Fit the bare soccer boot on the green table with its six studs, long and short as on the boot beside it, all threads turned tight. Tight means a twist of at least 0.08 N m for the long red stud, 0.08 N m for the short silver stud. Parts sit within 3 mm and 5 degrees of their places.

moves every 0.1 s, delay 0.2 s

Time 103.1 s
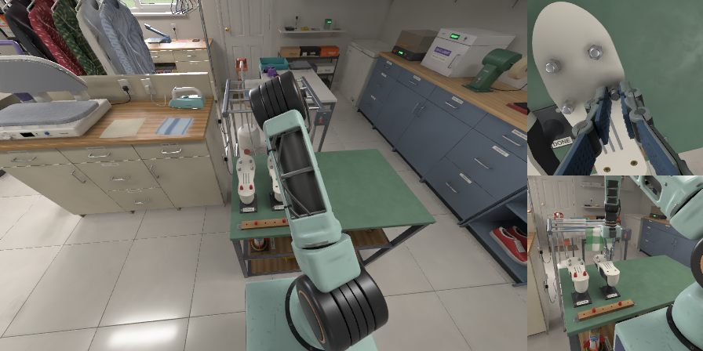C548 R523651406499600500600501503014e506538331

R500500500500499500510
hold
R500500500500500500500
hold
R500500500500491500500
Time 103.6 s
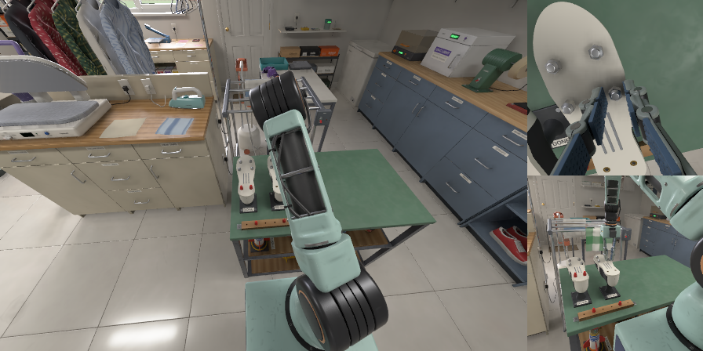C548 R523651406499600500600501504024e506538331

R500499500500469500500
R501499500500452500500
R501499500500445500500
R500499500500444500500
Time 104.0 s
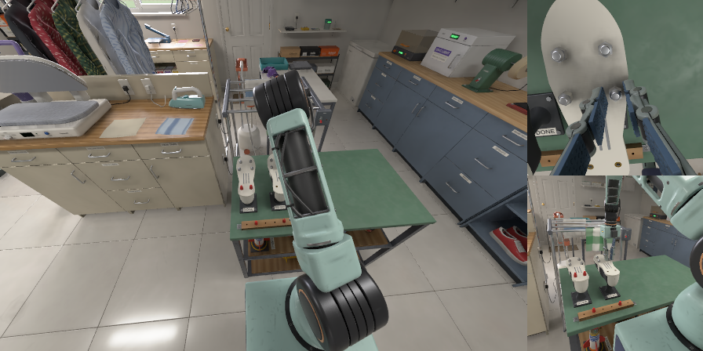C548 R523650406499600500594501533024e507538331

R500500500500444500500
R500501500500444500500
R500500500500444500500
R500499500500443500500
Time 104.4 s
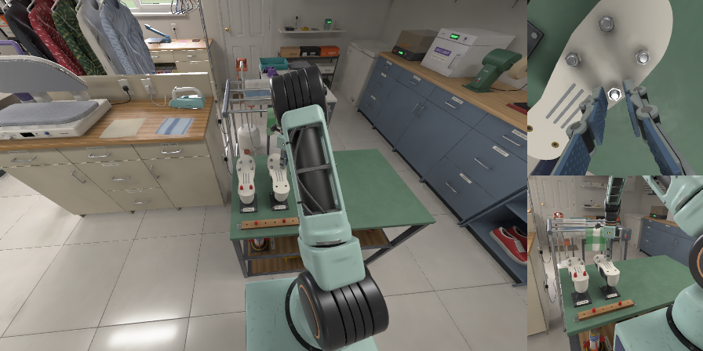C548 R524650406500600500539501592024e514535332

R500500500500444500500
R500501500500444500500
R500501500500445500500
R500500500500445500500
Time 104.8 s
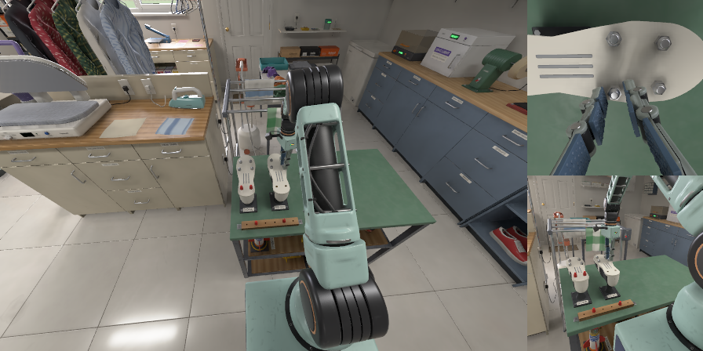C548 R523650406500600500457500590024e521534332

R500500500500444500500
R500500500500444500500
R500500500499444500500
R500500499499444500500
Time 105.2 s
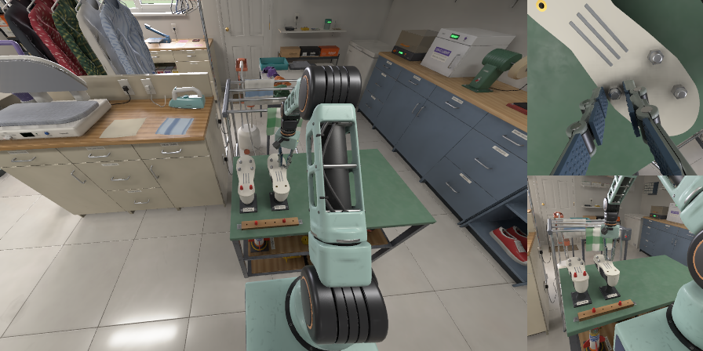C548 R523650406500600500404500529024e528534332

R500500500500444500500
R500500499500444500500
R500500500500444501500
R500501500500444500500
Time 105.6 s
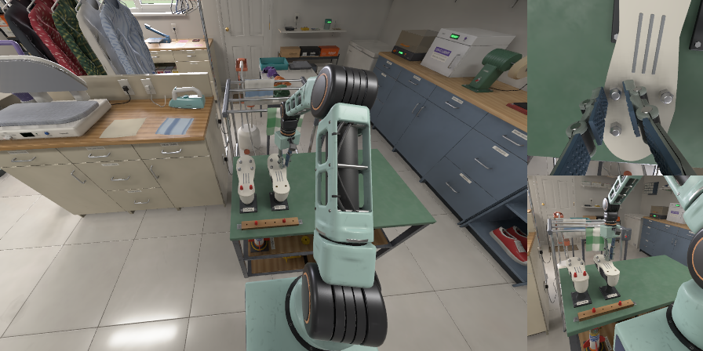C548 R523650406500600500415500448024e535534332

R501501500500444500500
R500500500500444500500e520507502
R500500500500444500500
R500500500500445500500
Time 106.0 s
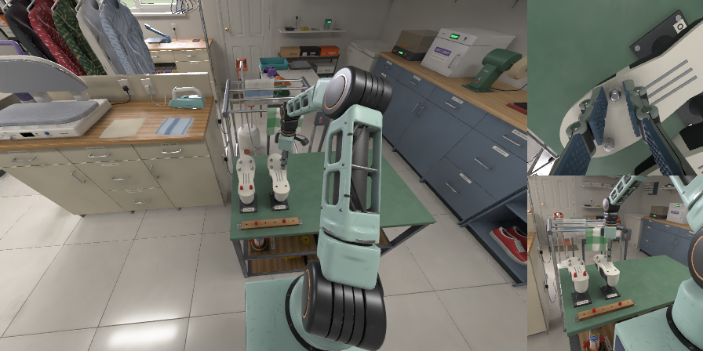C548 R524650406500600500482500402024e542536332

R500500500500445500500
R500500500500444500500
R500500500500444500500
R500501500500444500500
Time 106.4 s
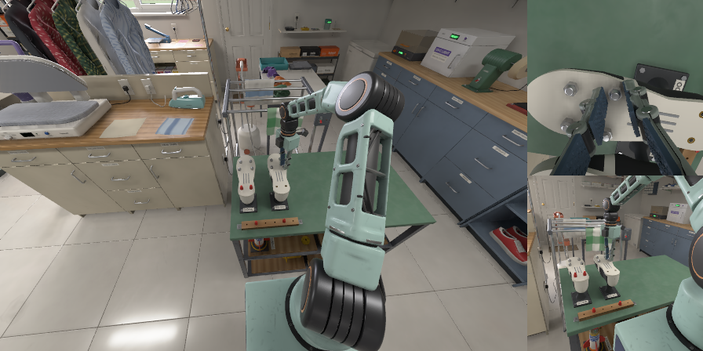C548 R524650406500600500561500420024e550539333

R500501500500444500500
R500500500500453500500
R500500500500474500500
hold
